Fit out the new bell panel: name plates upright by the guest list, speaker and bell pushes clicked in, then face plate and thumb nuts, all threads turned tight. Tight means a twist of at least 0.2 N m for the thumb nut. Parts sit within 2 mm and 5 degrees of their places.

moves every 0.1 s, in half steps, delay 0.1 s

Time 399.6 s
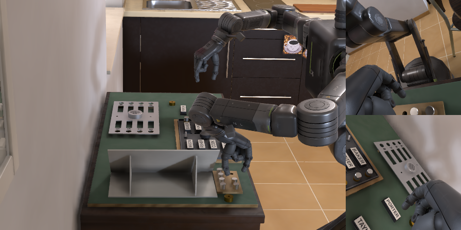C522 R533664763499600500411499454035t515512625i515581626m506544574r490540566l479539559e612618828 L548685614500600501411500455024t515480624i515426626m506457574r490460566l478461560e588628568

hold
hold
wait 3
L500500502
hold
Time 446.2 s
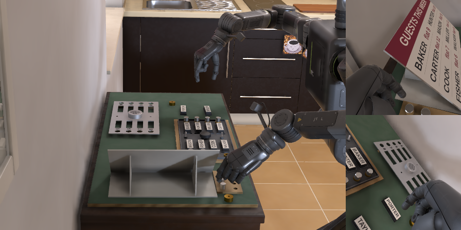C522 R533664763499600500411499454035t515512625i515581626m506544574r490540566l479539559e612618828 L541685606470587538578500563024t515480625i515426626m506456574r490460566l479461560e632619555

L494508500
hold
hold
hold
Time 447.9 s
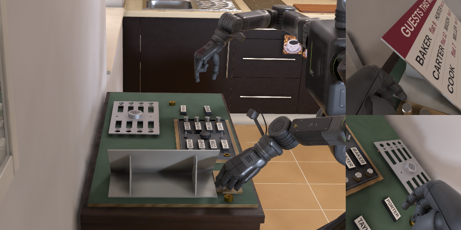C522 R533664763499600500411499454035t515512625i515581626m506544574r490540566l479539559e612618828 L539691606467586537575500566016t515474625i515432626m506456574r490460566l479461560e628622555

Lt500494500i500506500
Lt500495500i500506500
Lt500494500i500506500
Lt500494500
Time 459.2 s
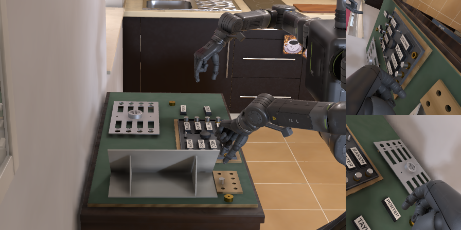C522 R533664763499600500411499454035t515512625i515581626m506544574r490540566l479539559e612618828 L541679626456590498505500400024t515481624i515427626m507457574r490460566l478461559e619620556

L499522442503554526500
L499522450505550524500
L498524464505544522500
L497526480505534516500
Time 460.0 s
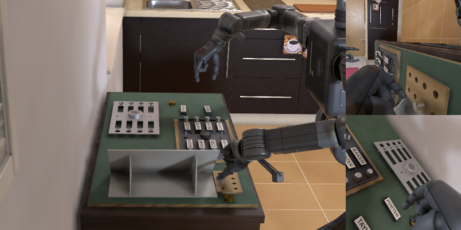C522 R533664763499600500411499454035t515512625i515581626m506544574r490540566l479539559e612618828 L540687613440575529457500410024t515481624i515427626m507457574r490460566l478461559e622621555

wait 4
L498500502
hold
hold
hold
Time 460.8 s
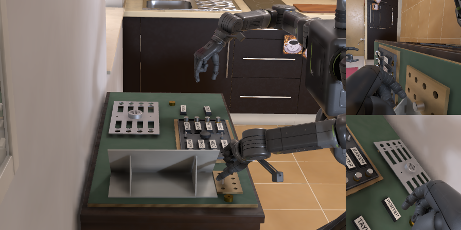C522 R533664763499600500411499454035t515512625i515581626m506544574r490540566l479539559e612618828 L539687614440575528457500410024t515481624i515427626m507457574r490460566l478461559e622622555

L502514500500502498500t500496501i500506500
L504528500i500507500
L502528500t500495500i500507499
L500518500t500494500i501507500
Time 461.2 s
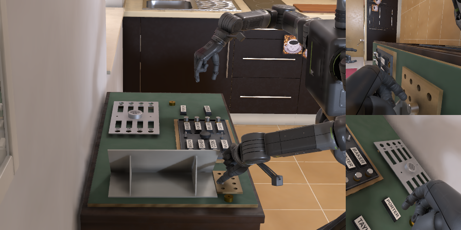C522 R533664763499600500411499454035t515512625i515581626m506544574r490540566l479539559e612618828 L540690614441576529456500410019t515478625i515432626m507457574r490460566l478461559e621622556

Lt500494500i501506500
Li500505500
Lt500495500i500506500
Lt499495500i500506500
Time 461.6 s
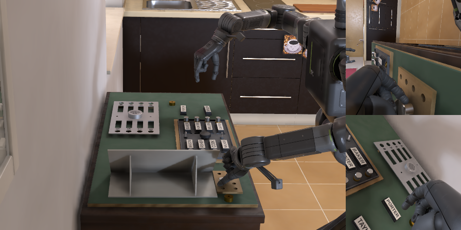C522 R533664763499600500411499454035t515512625i515581626m506544574r490540566l479539559e612618828 L540692614441576529456500410009t515472625i516439626m507457574r490460566l478461559e621623556

Lt500494500i501506500
Lt500498499i501503499
Lt501494498i501507497m500500499r500500499
L500498500t501490497i502511496m500500497r500500497l501500497
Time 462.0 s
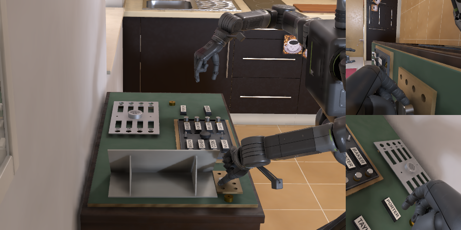C522 R533664763499600500411499454035t515512625i515581626m506544574r490540566l479539559e612618828 L540692614441576529456500410005t515469625i516441626m507457574r490460566l478461559e621623556

L500486500t501487496i502512495
L500470504498502500500i502512496m500500497r500500497
L502450528498504500500m500500497r500500497l501499498
L507442560500508500500m500500497l501499498
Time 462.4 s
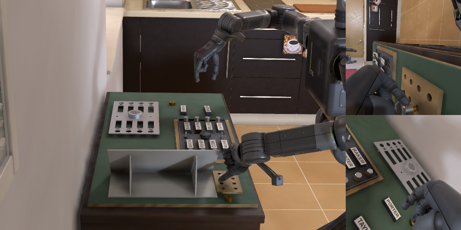C522 R533664763499600500411499454035t515512625i515581626m506544574r490540566l479539559e612618828 L540688614442576529455500411004t515468624i516442625m507457571r490460562l479461556e621622556

L513454593500510500500m500500497r500500497l501499498
L514476613500512500500m500500497l500500498e458500506
L515492625500512500500m500500497r500499497l500500498
L515498623502512500500
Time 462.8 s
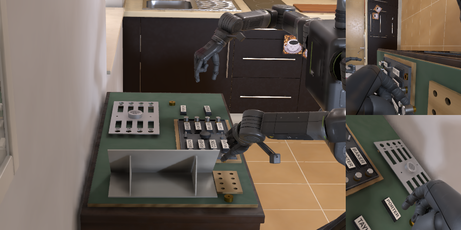C522 R533664763499600500411499454035t515512625i515581626m506544574r490540566l479539559e612618828 L543681633444576533449499414004t515468624i516442626m507456567r490460559l479460554e618622556

L517508619502512500500m500500497r500499498l500499498
L516516603502510500500
L512522571500508500500
L506524538t502489497m500499498r499499499l500499499e465506514
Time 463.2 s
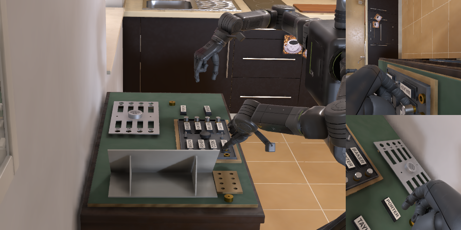C522 R533664763499600500411499454035t515512625i515581626m506544574r490540566l479539559e612618828 L547683655446576537443500418004t515468624i516442626m507456564r490459557l479459552e604624560

L503522514500502500500
L502514504
L502508500
L500502498
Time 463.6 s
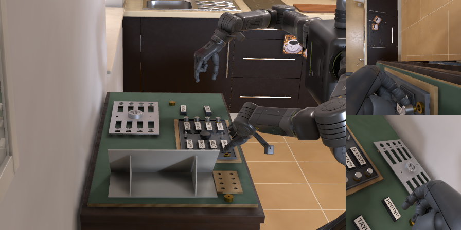C522 R533664764499600500411499454035t515512625i515581626m506544574r490540566l479539559e612618828 L547687658447576538442500419004t516468624i516442626m507455563r490458556l478458551e599625562

hold
hold
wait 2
L502500496502500500500
L504504494504500500500
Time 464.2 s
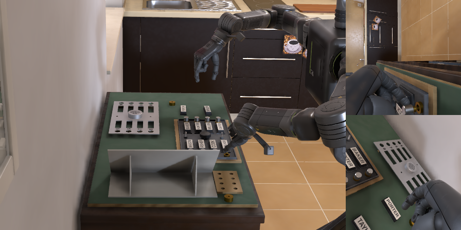C522 R533664763499600500411499454035t515512625i515581626m506544574r490540566l479539559e612618828 L547687658447576538442500419004t516468624i516442626m507455563r490458556l478458551e599626562

L502508496504500500500
L502508498
L500508500
L500506498
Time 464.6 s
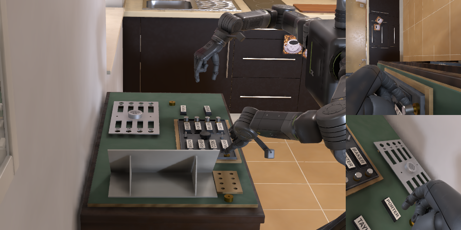C522 R533664763499600500411499454035t515512625i515581626m506544574r490540566l479539559e612618828 L548689658447575539442501419004t516468624i516442626m507455563r490458556l478458551e600627562

L500506498
hold
hold
hold
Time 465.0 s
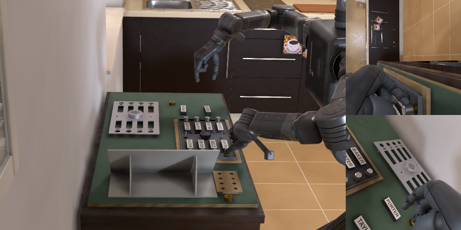C522 R533664764499600500411499454035t515512625i515581626m506544574r490540566l479539559e612618828 L548690658447575539442501419004t516468624i516442626m507455563r490458556l478458551e600627562

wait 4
Lt501494498i501506498
L502498498t500501500i500501500
Li500499500
Lt500501500i500498500
Lt500502500i500498500
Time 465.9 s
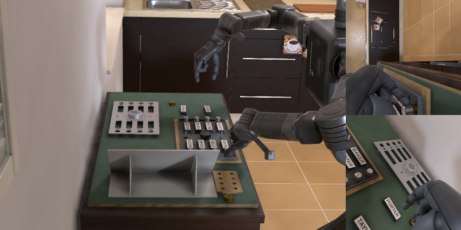C522 R533664764499600500411499454035t515512625i515581626m506544574r490540566l479539559e612618828 L548690657447575539442501419007t515470624i516441626m507455563r490458556l478458551e600627562

Lt500503500i499497500
Lt500508500i499490500m500501504r500500503l500501503
Lt500511500i499486500r500501504
Lt500508500m499501508r501503505l501502506
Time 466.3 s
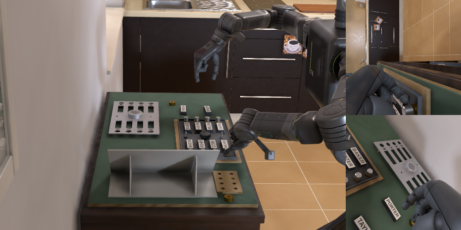C522 R533664763499600500411499454035t515512625i515581626m506544574r490540566l479539559e612618828 L548690657447575539442501419014t515475624i515435626m507456564r490458558l478459552e601627562

Lt500504500m499501507r500501505l500501503
Lm500500506r500500504l500500503
Lm500500502r500499503l500500502
Lm500500502r500500502
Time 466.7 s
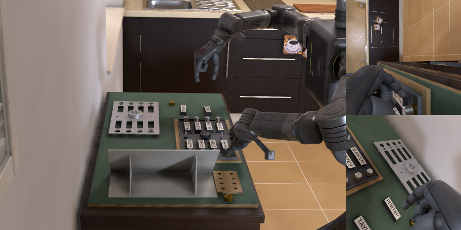C522 R533664763499600500411499454035t515512625i515581626m506544574r490540566l479539559e612618828 L548690657447575539442501419025t515481624i515425626m506457572r490460563l478460556e601627562

Lm500500502r500500502
L498490498l501500501
L496474494r500500501
L490468491493500490500
L482474491478500469500l500501501
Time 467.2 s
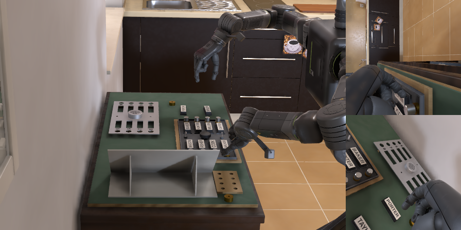C522 R533664763499600500411499454035t515512625i515581626m506544574r490540566l479539559e612618828 L548688657447575539442501419025t515481624i515425626m506457574r490460566l479460559e601626562

L476484491465500450500e416464537
L472490490459500442500e401462553
L473492488457500442500e400464563
L473494488459500442500e404472571
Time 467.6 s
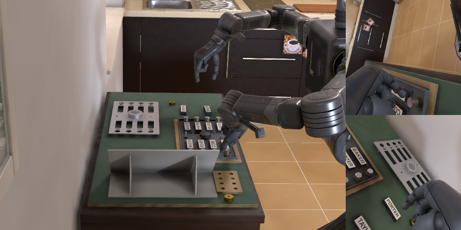C522 R533664763499600500411499454035t515512625i515581626m506544574r490540566l479539559e612618828 L545685655466590526442501419025t515481624i515425626m506457574r490460566l479461560e588621568

L480496491467500454500
L490500495481500475500
L500508498
L502516496
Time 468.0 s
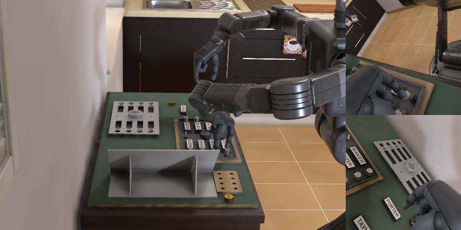C522 R532664764500600500411499454035t515512625i515581626m506544574r490540566l479539559e612618828 L541684652500600500442500419025t515481624i515425626m506457574r490460566l478461560e574617579

L500526496
L496536494
L496542494
hold
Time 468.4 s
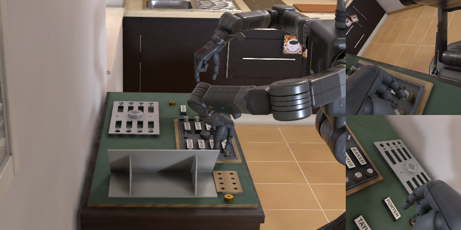C522 R533664764499600500411499454035t515512625i515581626m506544574r490540566l479539559e612618828 L541686653501600501442502418024t515481624i515426625m506457574r490460566l478461560e573618580

L496540492
hold
hold
hold
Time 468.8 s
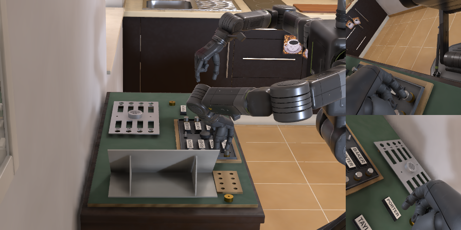C522 R533664764499600500411499454035t515512625i515581626m506544574r490540566l479539559e612618828 L541686653502600503442504419024t515481624i515427624m506457574r490460566l478461560e573619580

Rt500498500i501504500m500500504
Rt500490501i503512501m499505523
Rt500481500i505520500m499525542 Li499499502
Rt500479498i506520498m500549543
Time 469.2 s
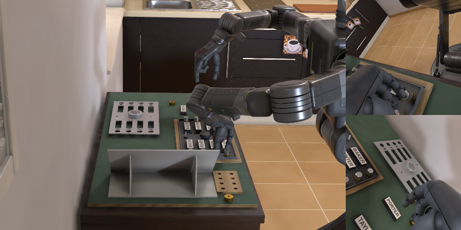C522 R533664764499600500411499454045t515507625i517589627m505544588r490540566l479539559e612618828 L541686653502600503442504419024t515481624i515427624m506457574r490460566l478461560e573619580

Rt500485497i503513497m501549528
Ri504505498m501540509 Li499498502
Rm501521501
hold
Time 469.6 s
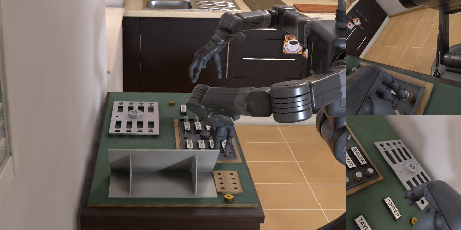C522 R533664764499600500411499454096t515489623i522602625m506600625r490540566l479539559e612618828 L541686653502600503442504419024t515481624i515427625m506457574r490460566l478461560e573619580

Ri501504499 Li499497501
Rt500502501i500502499m500499500
R486500493t500511502i500496500m500492501 L498526494
R471502486i500489500m500487500 L502500496
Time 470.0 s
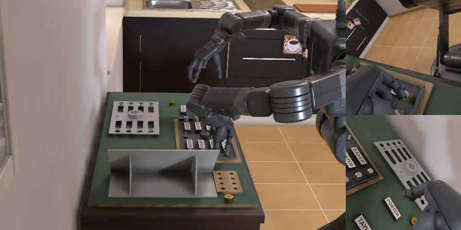C522 R533664764499600500411499454096t515489623i524602626m506605625r490540566l479539559e612618828 L541686653502600503442504419024t515481624i515426625m506457574r490460566l478461560e573619580

R440506471500502498500t500508501m500488500e439498481 L502482496494494504500i499497501e509478490
R408510457t500504500m500495500 L502470498496486504500
R385512446502502500500t500503500i500501499m500497500 L501454490498464504500i500501500
R377516439t500503500i500499500 L501442476498438502500i501502499
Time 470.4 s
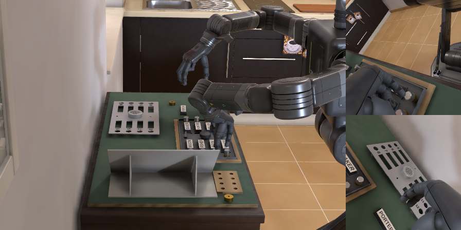C522 R519665758500600500411500455078t515500625i524592625m506593625r490540566l479539559e600618825 L541682652501600500447501415026t515481624i514423626m506457574r490460566l478461560e575617579

R375514437500504502500t500503500i500497500m500497500 L500436456500418500500e586464437
R375514437500504502500t500501500i500499500m500499500 L499442440500408500500
R373516439t500505500i500498500m500497500 L498456428500404500500
R369522439500502502500t500500499i500501500m500501500e402510396 L498466420500400500500
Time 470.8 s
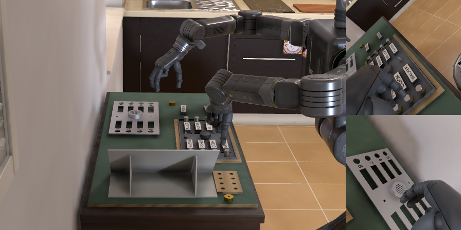C522 R494669747501600500410501457073t515502625i523590625m506591625r490540566l479539559e577621812 L541671643500600500500500400025t515481624i515426625m506457574r490460566l478461560e589610567

R379536443500502502500t500499500 L497474416500400500500
R395556450502504502500 L497478414500402500500
R428566466t500499500 L499480418500404500500
R463558484500502502500 L498482422500408500500
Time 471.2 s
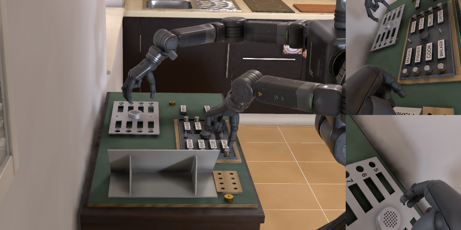C522 R471677736501600501409502458074t515502624i524591625m506591625r490540566l479539559e560624791 L539667626500600500562500422025t515481624i515426625m506457574r490460566l478461560e610611558

R488542499 L500484436500422500500
R498526504 L498486456500446500500
R500512502 L499492478498470500500
hold
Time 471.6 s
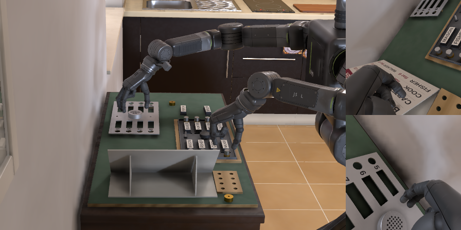C522 R468685735501600500409501458074t515502624i524591625m506591625r490540566l479539559e557629785 L539664615500600501591501458025t515481624i515426625m506457574r490460566l478461560e622614555

hold
L502498502500500500500
hold
hold
